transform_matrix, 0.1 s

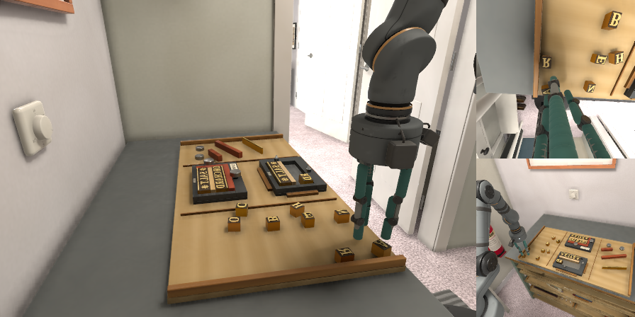R 471 210 861, 0 -1 -100, 90 -44 0, 40. Base. Camera 653 690 1182, 10 -92 -37, -100 -9 -3
matrix: 0.442 0.897 0.001 0.471 0.897 -0.442 -0.007 0.210 -0.006 0.004 -1.000 0.861; gripper: 0.040
base: 0.000 0.000 0.000

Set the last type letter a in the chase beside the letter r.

matrix: 0.450 0.893 0.003 0.465 0.893 -0.450 0.005 0.231 0.006 0.000 -1.000 0.859
